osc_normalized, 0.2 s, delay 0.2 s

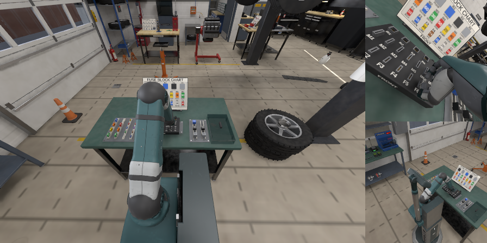R 36 -555 63, 0 0 -100, -7 -100 0, 6, tips 18 31 107, 18 61 108, 7 44 63. Base. Head -90 47. Camera -60 93 817, 0 -69 -73, -100 0 0

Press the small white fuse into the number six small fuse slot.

[0.000, -0.001, -0.009, 0.000, 0.000, 0.000, 1.00, -0.005, 0.007, -0.003, 0.000, -0.006, 0.000, 0.000, 0.006, -0.006, 0.000, 0.000, 0.000, 0.000, 0.000]
